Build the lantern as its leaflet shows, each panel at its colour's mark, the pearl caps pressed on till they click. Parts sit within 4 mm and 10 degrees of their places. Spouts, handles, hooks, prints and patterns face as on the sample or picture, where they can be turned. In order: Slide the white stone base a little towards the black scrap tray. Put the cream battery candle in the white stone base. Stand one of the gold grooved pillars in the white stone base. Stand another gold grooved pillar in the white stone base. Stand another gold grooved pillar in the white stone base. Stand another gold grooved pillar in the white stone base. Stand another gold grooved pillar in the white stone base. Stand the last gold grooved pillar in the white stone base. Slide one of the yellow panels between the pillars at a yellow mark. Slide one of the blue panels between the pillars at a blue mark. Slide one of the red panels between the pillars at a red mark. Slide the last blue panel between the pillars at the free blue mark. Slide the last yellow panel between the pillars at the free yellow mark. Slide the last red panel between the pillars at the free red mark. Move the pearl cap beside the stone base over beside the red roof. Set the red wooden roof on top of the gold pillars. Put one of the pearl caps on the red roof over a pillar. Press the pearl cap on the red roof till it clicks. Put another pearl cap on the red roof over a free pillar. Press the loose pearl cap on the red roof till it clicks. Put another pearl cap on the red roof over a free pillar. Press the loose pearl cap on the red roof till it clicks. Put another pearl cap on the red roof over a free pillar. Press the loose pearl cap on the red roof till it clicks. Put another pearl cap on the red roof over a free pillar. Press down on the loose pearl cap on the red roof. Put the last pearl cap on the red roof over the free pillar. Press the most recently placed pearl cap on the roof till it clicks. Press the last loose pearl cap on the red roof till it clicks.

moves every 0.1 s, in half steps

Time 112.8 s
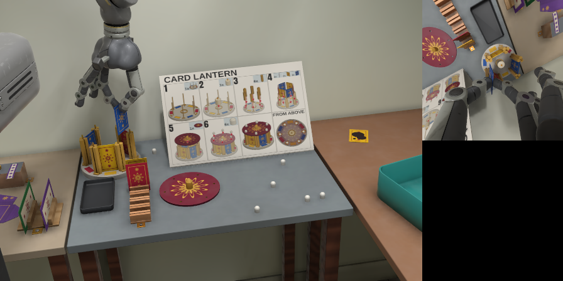C527 R434626547488599504408487536000t500488675i530595676m500508677r470594676e443480483

R500500500500500500500
R500500500
R500508497
R500516497500498500500
R500518497
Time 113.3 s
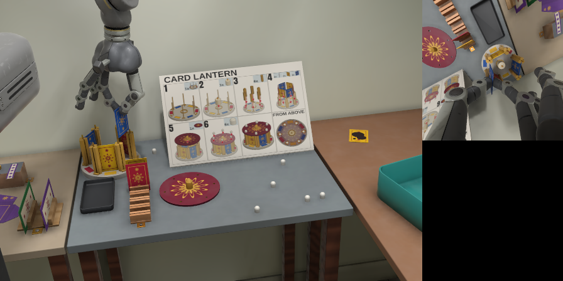C527 R434628547488599504407487535000t500488675i530595676m500508677r470594676e443481484

R498514499
R500512500
R500508500
R500504500
R500502497
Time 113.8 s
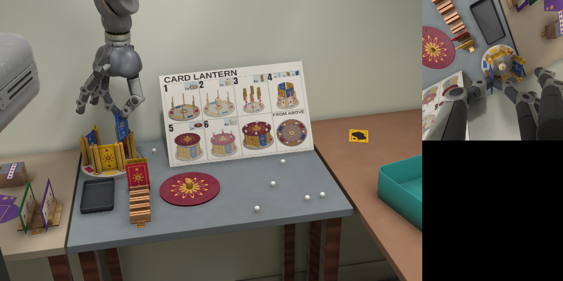C527 R434630547488599503407487535000t500488675i530595676m500508677r470594676e443483485

R500502497
R500502500
R502502501
R502502501
R500504500
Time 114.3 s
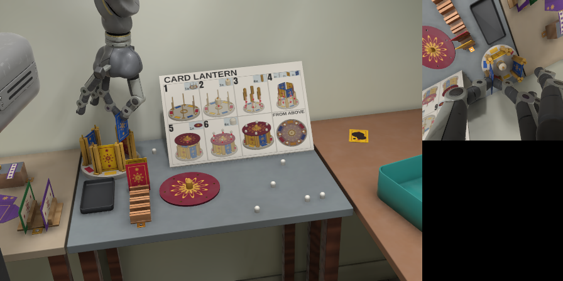C527 R434631547488599504407487535000t500488675i530595676m500508677r470594676e443483485

hold
R498504499
hold
hold
R498494499
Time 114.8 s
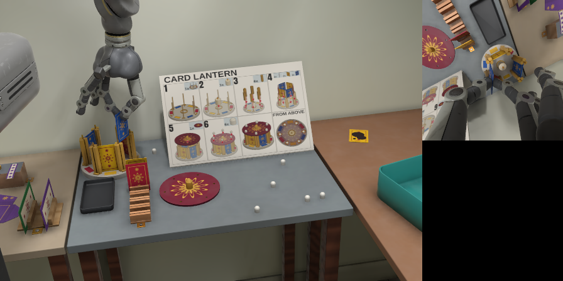C527 R434631547488599504407487535000t500488675i530595676m500508677r470594676e443484485

R498484499
R500486500
hold
hold
hold
